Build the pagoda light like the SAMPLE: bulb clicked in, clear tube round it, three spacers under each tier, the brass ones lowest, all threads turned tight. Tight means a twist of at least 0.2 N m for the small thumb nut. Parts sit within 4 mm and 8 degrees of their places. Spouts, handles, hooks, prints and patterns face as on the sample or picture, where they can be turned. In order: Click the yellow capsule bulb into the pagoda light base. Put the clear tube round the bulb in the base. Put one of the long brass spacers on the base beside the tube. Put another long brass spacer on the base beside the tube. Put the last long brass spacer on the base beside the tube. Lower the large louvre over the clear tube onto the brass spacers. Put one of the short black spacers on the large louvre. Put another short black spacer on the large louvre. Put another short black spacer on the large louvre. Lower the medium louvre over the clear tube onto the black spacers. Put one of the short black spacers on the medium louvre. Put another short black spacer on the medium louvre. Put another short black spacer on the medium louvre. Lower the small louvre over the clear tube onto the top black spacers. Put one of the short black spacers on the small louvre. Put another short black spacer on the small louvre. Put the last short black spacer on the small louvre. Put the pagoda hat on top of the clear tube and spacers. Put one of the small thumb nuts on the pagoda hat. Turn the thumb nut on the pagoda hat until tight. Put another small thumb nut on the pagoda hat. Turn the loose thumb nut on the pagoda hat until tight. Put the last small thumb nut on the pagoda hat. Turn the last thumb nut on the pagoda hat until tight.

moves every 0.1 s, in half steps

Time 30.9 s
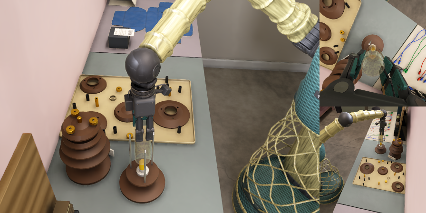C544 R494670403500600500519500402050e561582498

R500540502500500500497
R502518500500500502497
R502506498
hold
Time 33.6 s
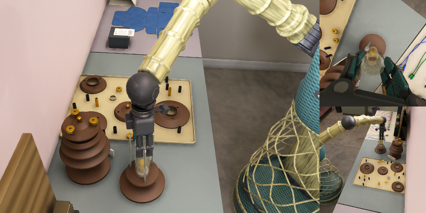C544 R494686402500600500519500402061e557589497

R500500500
hold
hold
hold
R502482498
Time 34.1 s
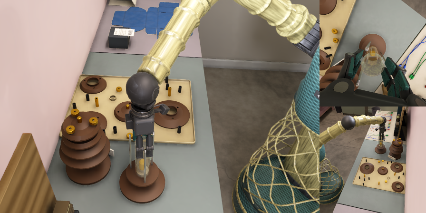C544 R494686403501600500519500402061e557590497

R502462500
R500434500
R501416504
R509426528500498500500
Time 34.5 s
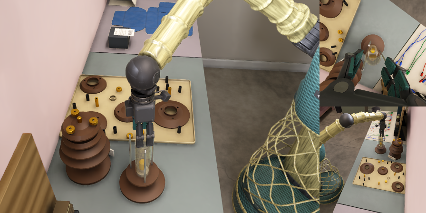C544 R495672403500600500519500402061e560584498

R517454560500498502500
R522482588500498502500
R527498603500496502500
R529510605499496504500
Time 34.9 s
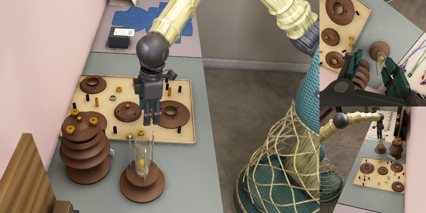C544 R500669423498600499522500402061e563575516

R529514605499496504467e515478607
R529520605499496504500
R529522607499494504500
R529524605501494504500
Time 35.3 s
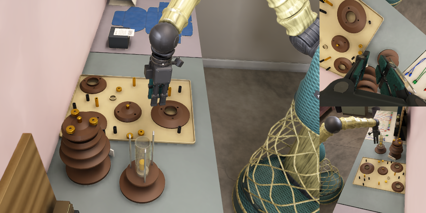C544 R506673446494600497526499403028e567571539

R529526603501494504500
R530528601499494504500
R527530603499494506500
R527532603499494506500e527510597
